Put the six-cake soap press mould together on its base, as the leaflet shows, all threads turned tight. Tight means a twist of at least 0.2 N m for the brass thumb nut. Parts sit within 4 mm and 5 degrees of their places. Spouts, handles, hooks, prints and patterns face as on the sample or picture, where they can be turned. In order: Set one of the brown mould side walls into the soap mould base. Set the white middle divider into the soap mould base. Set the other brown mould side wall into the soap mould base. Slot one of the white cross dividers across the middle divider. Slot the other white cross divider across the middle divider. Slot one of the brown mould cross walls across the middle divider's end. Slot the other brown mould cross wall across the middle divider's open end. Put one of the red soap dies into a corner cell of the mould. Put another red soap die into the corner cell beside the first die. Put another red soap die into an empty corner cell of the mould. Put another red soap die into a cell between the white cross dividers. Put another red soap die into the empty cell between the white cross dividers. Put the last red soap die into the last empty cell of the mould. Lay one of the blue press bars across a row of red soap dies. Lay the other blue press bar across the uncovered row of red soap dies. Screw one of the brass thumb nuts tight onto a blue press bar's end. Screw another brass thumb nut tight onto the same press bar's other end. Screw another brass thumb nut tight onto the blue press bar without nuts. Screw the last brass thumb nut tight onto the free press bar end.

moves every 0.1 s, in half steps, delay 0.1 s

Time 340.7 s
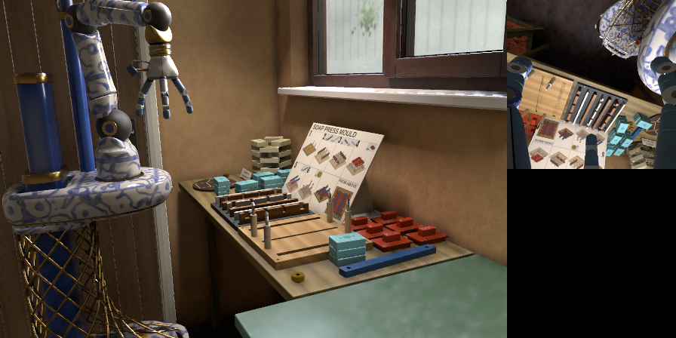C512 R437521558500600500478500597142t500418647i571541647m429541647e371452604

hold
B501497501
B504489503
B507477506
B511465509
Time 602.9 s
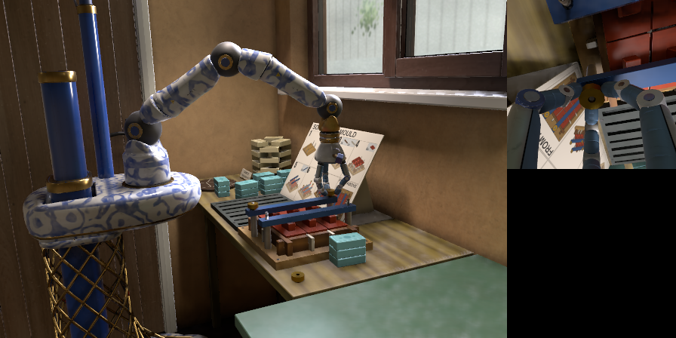C512 R555586573500600500407500538026t500479646i519511646m483510646e482487572

hold
R499500503498544501500
R502502503498588501500
R501500502500608500500
R501500502500610500500
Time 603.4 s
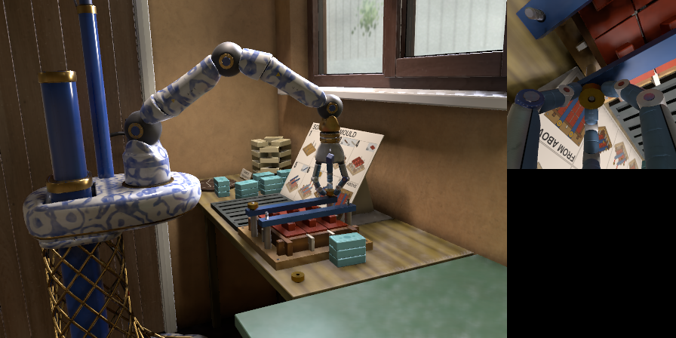C512 R555586573500600500437500577026t500478646i520510646m483509646e483487576

R503500501501612502500i488495495
R502500499500612500500
R502500499500610500500
R500500500500610500500
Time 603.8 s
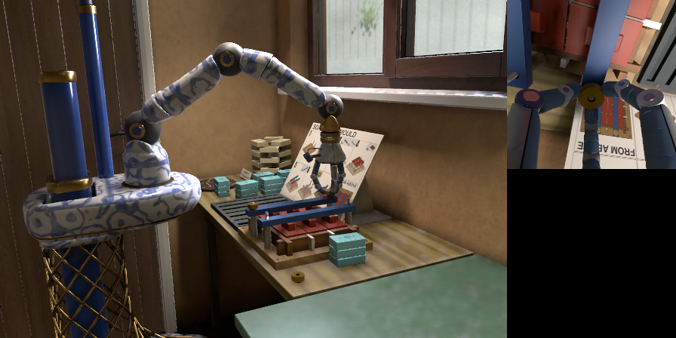C512 R555586573500600500512500599026t500478646i519511646m483509646e483487581

R500502500500610500500
R500500500500610500500
R500500500500610500500
R499502498500612500500i490494496
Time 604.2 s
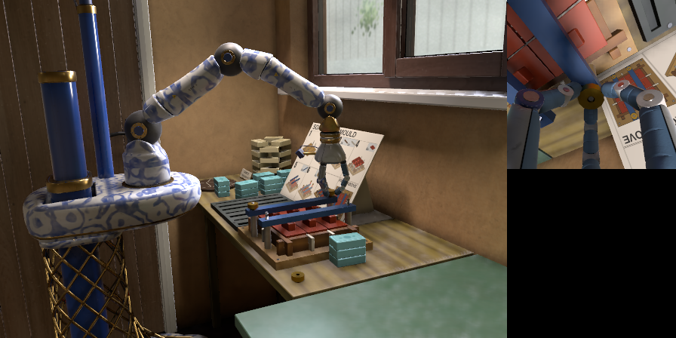C512 R555586573500600500580500560026t500478646i519511646m482509646e484487586

R499502498500610500500
R499500498500610500500e504508535
R500500500500610500500
R498502501500610500500
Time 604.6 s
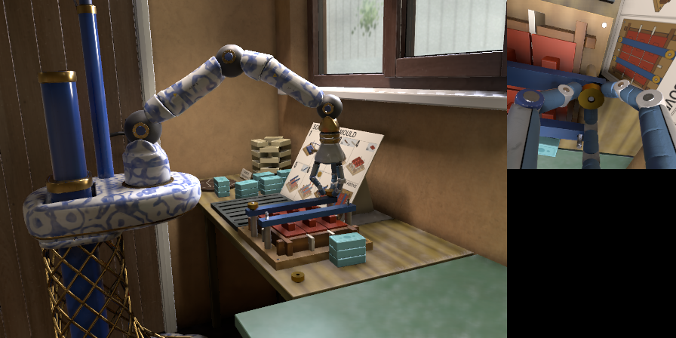C512 R555586573501600500599499485026t500478646i519511646m482509646e484488593

R497502499500610500500
R497502499500610500500
R498502501500610500500
R498500501500612500500
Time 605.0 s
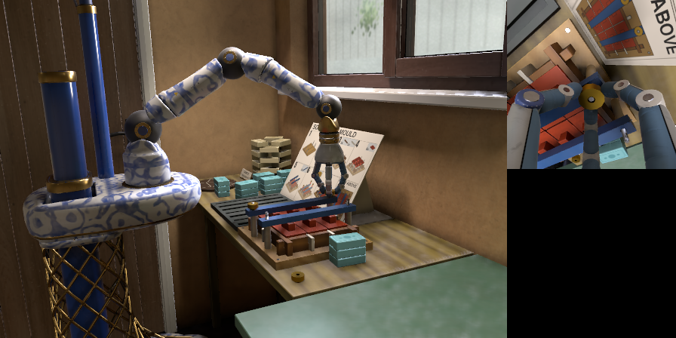C512 R554586573501600500558500419026t500479646i519511646m482509646e485490599

R498500501500612500500
R498502501500610500500
R498502501500610500500
R499502503500610500500
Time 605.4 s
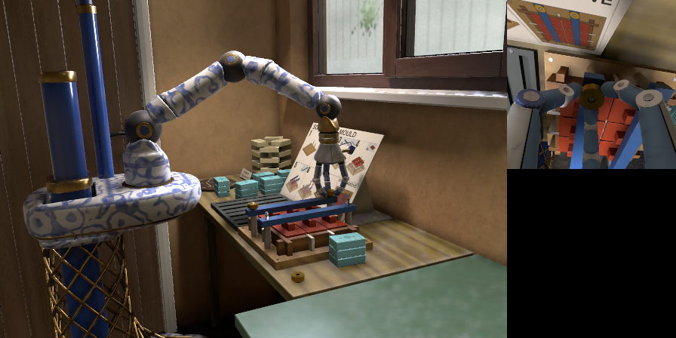C512 R554587573501600500482500402026t500479646i519511646m482509646e485493604

R499502503498610501500e504522530
R499500503500610500500
R499502503500610500500
R499502503500604500500
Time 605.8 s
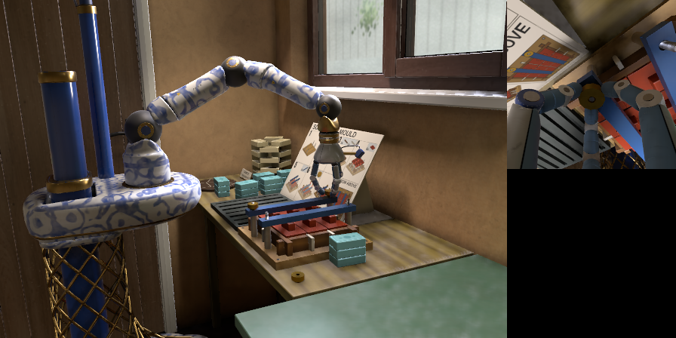C512 R554587573500600500417500445026t500479646i519511646m483510646e486497609

R499502503500566500500
R499500503500526500500
hold
hold
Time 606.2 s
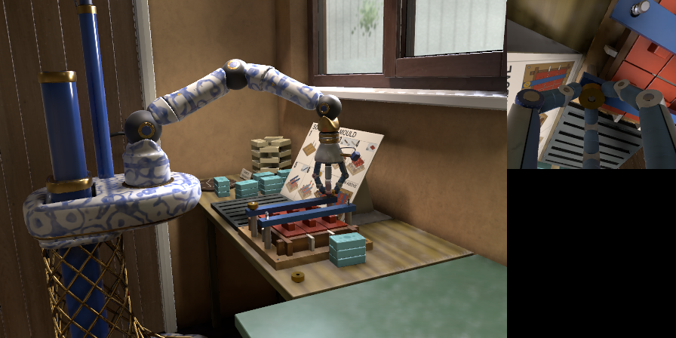C512 R554587573500600499404500472026t500479646i519511646m483510646e486498611

R498502501500496500500t500507497i491495496m508495496
R500502500500492500500t500502499i497498499m503498499
R498502501501490502500t500499500i501500500m499500500
R498500501501482502500t500499500i501501500m499501500
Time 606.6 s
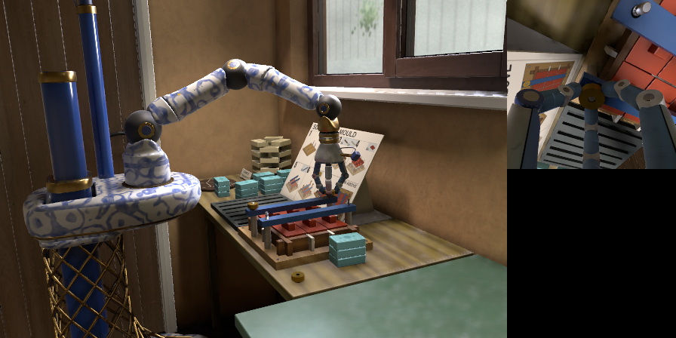C512 R554587573500600499405500469028t500478646i520511646m482510646e486498610

R501500502500448500500t500498500i502501500m498501500
R503498501500412500500t500498500i502501500m498502500e497488488
R502496499500394500500t500497500i503501500m497502500
R502496499500390500500
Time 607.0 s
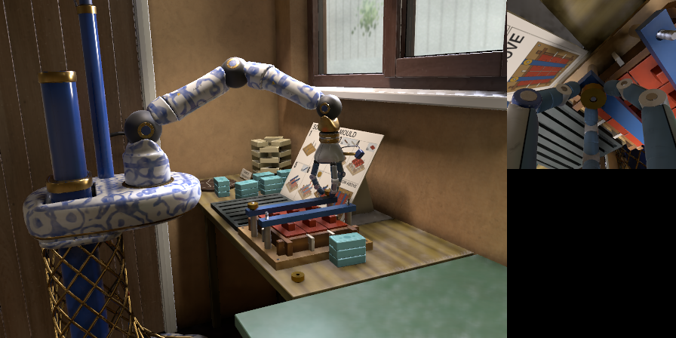C512 R554586574500600499434499425033t500475646i523513647m480511646e486496608

R501498497500388500500t500499500
R501498497500388500500t500499500m497502500
R500500500501388502500t500499501m497502500
R498500501501388502500t500498501
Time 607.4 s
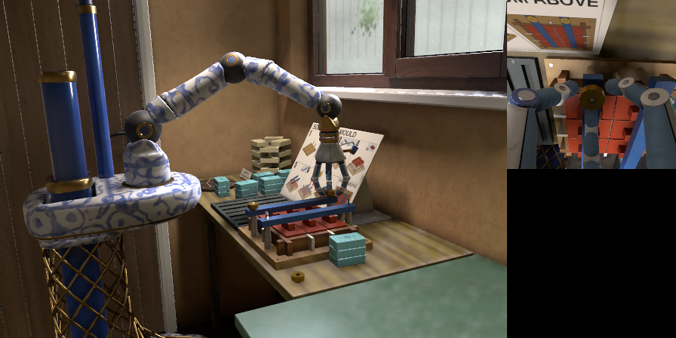C512 R555586573500600499509499400038t500474646i524514647m477513646e485492602

R500500500502388499500e497488479
R500498500502388499500
R500500500500388500500
R499498498500390500500
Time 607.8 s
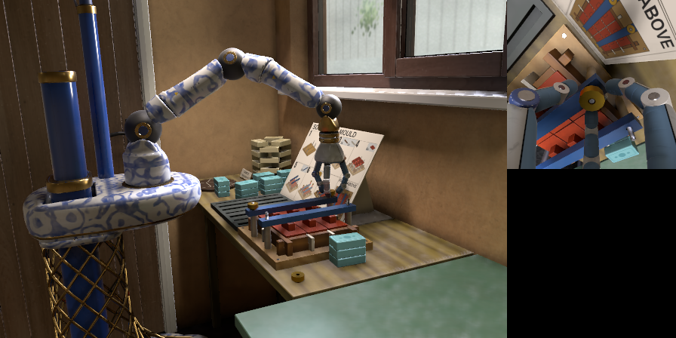C512 R555586573501600500579499438040t500472647i524514647m476514646e484489597

R499498498500390500500
R500500500500388500500
R500500500501388502500
R500500500501388502500
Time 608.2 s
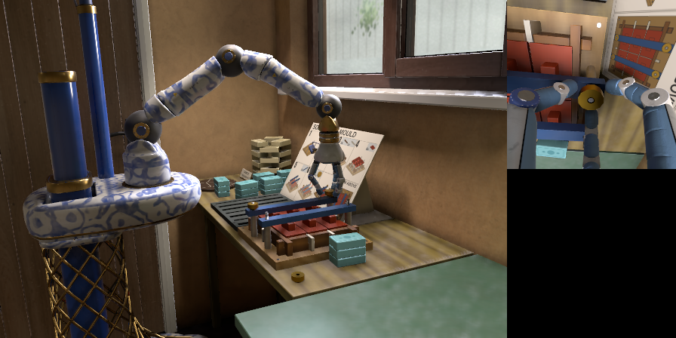C512 R554586573500600500599500514040t500472647i524514647m476514646e484488591

R500500500500388500500
R500500500500390500500
R500498500500390500500
R500498500502388499500
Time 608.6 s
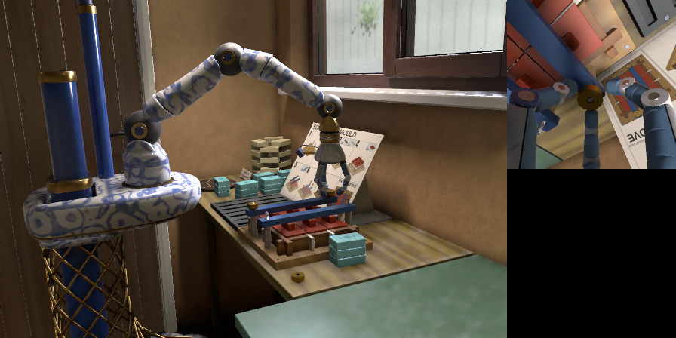C512 R554586573500600500558500581040t500472647i524514647m476514646e483487585

R500498500502388499500
R500500500500390500500e499500479
R500500500500388500500
R500500500500388500500
